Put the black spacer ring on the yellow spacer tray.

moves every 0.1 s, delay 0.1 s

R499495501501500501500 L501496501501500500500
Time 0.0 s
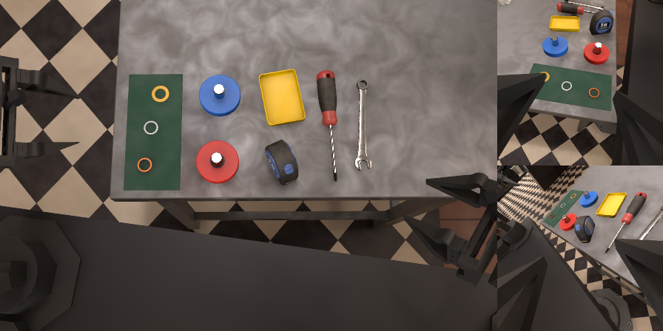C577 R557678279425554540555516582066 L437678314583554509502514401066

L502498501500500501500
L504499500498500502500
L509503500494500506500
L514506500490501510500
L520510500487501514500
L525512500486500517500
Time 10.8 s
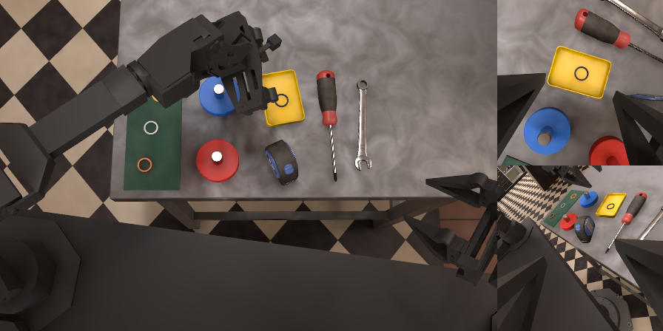C577 R557678279425554540555516582066 L508696334544590504524493403066

hold
hold
hold
hold
hold
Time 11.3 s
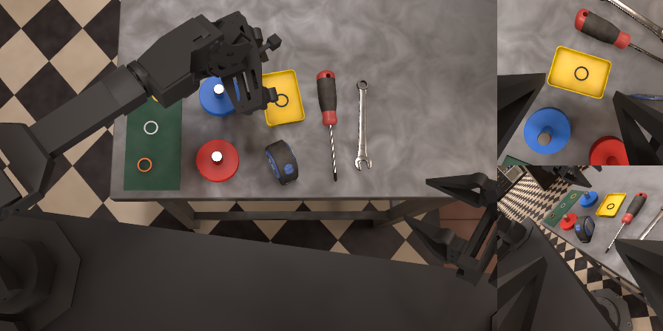C577 R557678279425554540555516582066 L508696335544590504524493403066

done
